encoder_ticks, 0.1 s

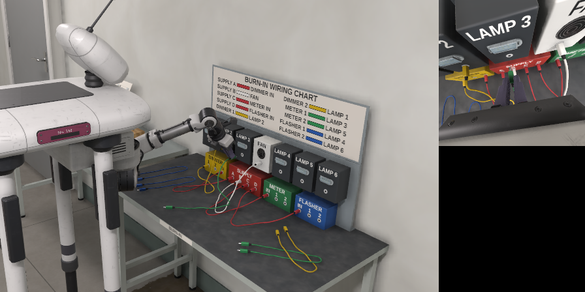R joints -64 77 68 109 -62 -87 -37, 825 116 171, 57 1 -82, 1 -100 0, 10. Torso joints 594. Camera -460 -1277 922, 62 70 -35, 76 -65 4
1321,2926,2822,3284,1348,1055,1627,10,594

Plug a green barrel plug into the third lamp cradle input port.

1321,2926,2821,3284,1348,1055,1627,0,594
